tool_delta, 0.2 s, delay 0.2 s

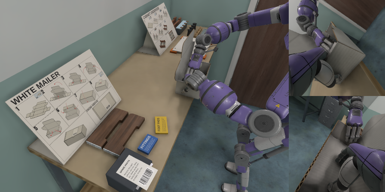R 297 637 954, -1 100 0, -52 -1 -85, 63, tips 15 7 124, 21 85 125, 4 86 125, -13 86 122. L 205 621 806, -36 88 31, -42 14 -90, 4, tips 17 -39 122, 20 -58 123, 4 -59 124, -12 -62 121. Base. Camera 1455, 0 63 77, 100 1 0

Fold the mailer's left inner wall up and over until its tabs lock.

R502497510502501500498t500501500i500501500m501497501r500500500 L501499502498495501496t500481493i500508498m500509497r500503499 B500500500
